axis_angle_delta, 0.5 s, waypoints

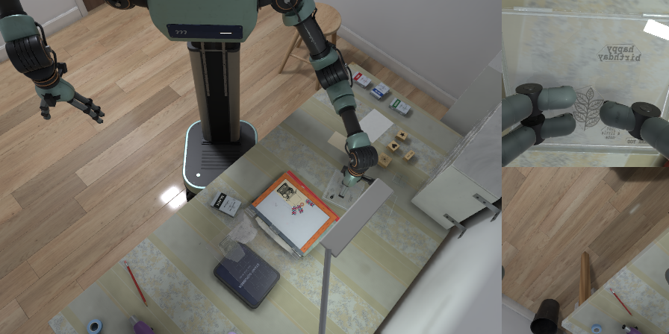R 410 -361 406, 0 0 -100, 0 100 0, 126, tips 0 -75 146, 12 74 147, -12 74 147. L 452 509 18, 1 0 -100, 87 -49 0, 16, tips 0 19 130, 12 -14 130, -12 -14 131. Camera 1002 114 1242, -46 3 -89, 0 100 3

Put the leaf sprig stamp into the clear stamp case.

right position: 0.1 0.0 0.0
left position: 0.0 0.0 -1.2; rotation: 0.23 0.71 0.66 0.8; gripper: 0.1; thumb: 0.0 -0.4 -0.2; index: 0.0 0.2 -0.1; middle: 0.0 0.2 -0.1
